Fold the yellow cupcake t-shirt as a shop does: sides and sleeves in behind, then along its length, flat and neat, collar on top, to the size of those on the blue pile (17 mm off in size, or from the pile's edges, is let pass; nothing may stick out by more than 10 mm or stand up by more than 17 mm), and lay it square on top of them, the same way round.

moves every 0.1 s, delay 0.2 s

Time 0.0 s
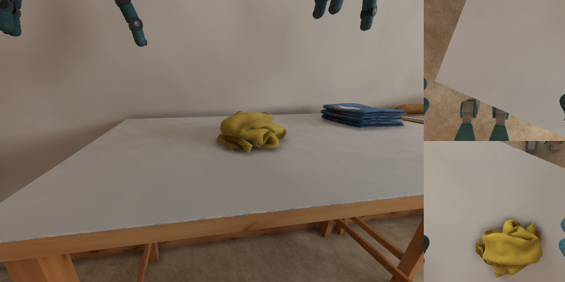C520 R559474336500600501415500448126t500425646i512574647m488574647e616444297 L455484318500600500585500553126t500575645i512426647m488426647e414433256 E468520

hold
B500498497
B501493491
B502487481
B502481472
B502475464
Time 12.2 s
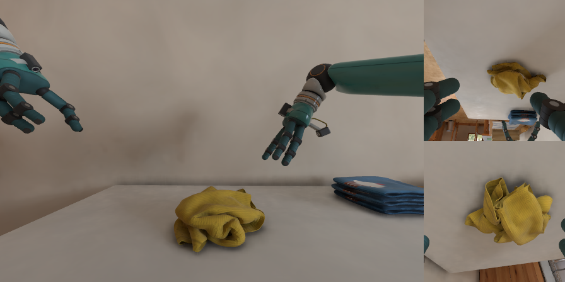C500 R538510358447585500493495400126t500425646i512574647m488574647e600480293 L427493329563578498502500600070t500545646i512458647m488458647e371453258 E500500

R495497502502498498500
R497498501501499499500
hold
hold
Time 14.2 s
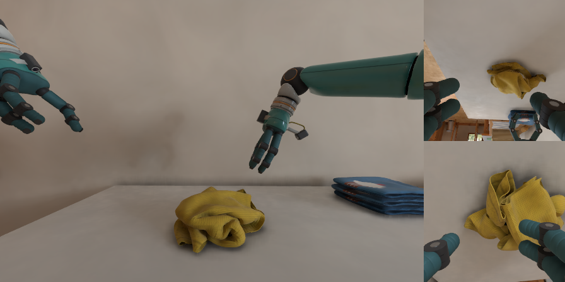C500 R527516360457590501492497400054t500459646i512530647m488530647e592478297 L427493329563578498502500600070t500545646i512458647m488458647e371453258 E500500

R494506500500501498500t500505500i500499500m500499500
R494506500500501498500t500508498i500492498m500492498
R495506500499501498500t500504500i500499500m500499500
R495506501499502498500t500507499i500495499m500495499
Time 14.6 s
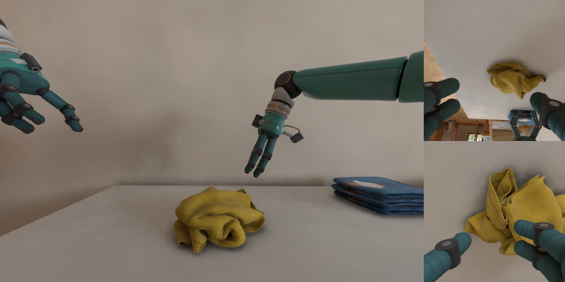C500 R525519360459591501490497401042t500468646i512527647m488527647e590479298 L427493329563578498502500600070t500545646i512458647m488458647e371453258 E500500

R495506501t500513497i500492498m500492498
R495506500500501498500t500501500i500502500m500502500
R495505500499501498500t500497501
R495504500499501499500
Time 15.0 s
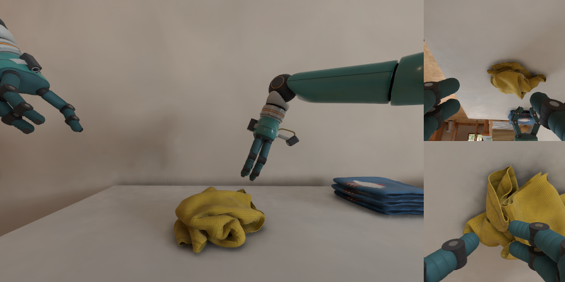C500 R523521361462592501488496401024t500479644i512520645m488520645e588480299 L427493329563578498502500600070t500545646i512458647m488458647e371453258 E500500

R496505500500501499500
R497505500500501499500
R497504501499501499500
R497503501499501499500
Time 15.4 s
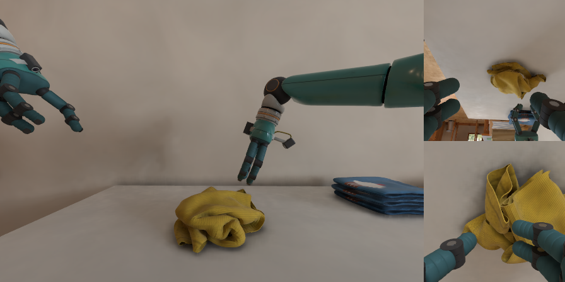C500 R521524361464593501486496401035t500473645i512526646m488526646e585480300 L427493329563578498502500600070t500545646i512458647m488458647e371453258 E500500

hold
hold
R500500500
hold
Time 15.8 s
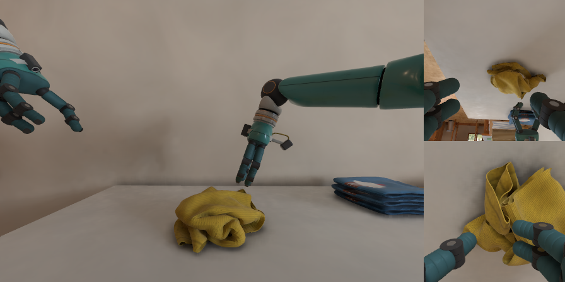C500 R520525361465594500485495401035t500473645i512526646m488526646e584480300 L427493329563578498502500600070t500545646i512458647m488458647e371453258 E500500

hold
R498503499
R496505499
R496506499
R496506499
R495507499e499499501
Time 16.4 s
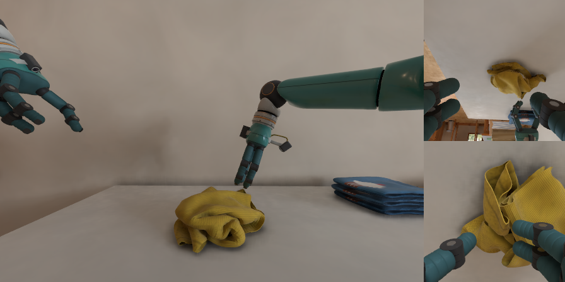C500 R519526361465594500486495401035t500473645i512526646m488526646e584481300 L427493329563578498502500600070t500545646i512458647m488458647e371453258 E500500

R495506500e498499501
R496504501
R496504501
R497505505
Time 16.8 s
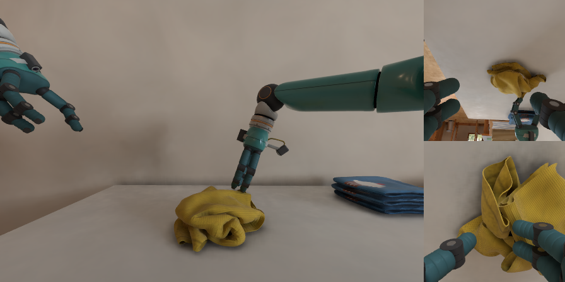C500 R517528361465594500486495401035t500473645i512526646m488526646e583481301 L427493329563578498502500600070t500545646i512458647m488458647e371453258 E500500

R498504508
R498504506
R498505503
R499506501
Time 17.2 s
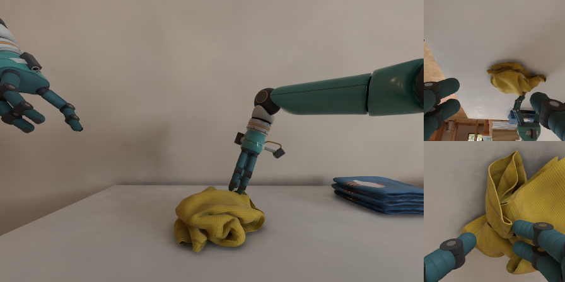C500 R516530363465594500486495401035t500473645i512526646m488526646e580482301 L427493329563578498502500600070t500545646i512458647m488458647e371453258 E500500

R499507500
R499507500
R499506500
hold
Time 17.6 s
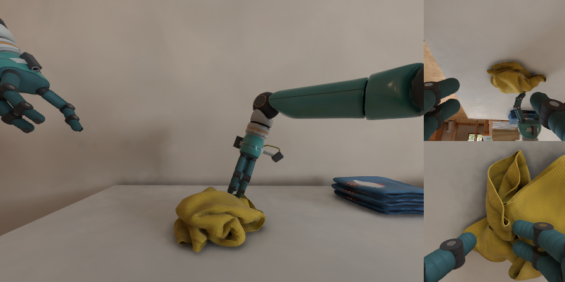C500 R515533363465594500485495401035t500473645i512526646m488526646e579483302 L427493329563578498502500600070t500545646i512458647m488458647e371453258 E500500

R500501500
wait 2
Rt500505500i500496500m500496500
hold
Rt500505500i500496500m500496500
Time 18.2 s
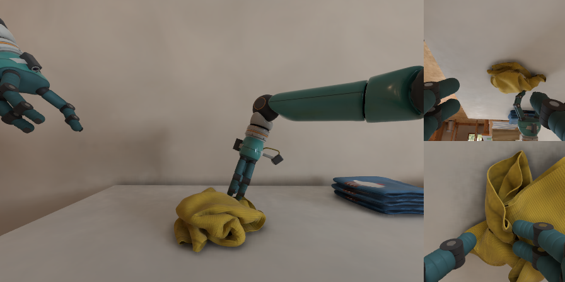C500 R515534363465594500485495401035t500473645i512526646m488526646e579484302 L427493329563578498502500600070t500545646i512458647m488458647e371453258 E500500

R500500499t500505500i500496500m500496500
Rt500505500i500496500m500496500
Rt500505500i500496500m500496500
Rt500505500i500496500m500496500
